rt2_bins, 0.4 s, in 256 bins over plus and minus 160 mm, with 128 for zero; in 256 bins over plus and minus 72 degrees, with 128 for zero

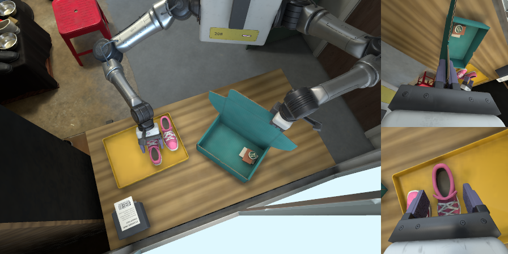R 577 -316 69, 60 21 -77, 34 -94 0, 74. L 508 160 310, -5 -8 -100, 86 -51 0, 2. Base. Camera 849 -101 1111, -34 -5 -94, -10 99 -2

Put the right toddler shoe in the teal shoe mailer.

0 131 129 112 128 128 128 74 128 128 128 128 128 128 255 128 128 128
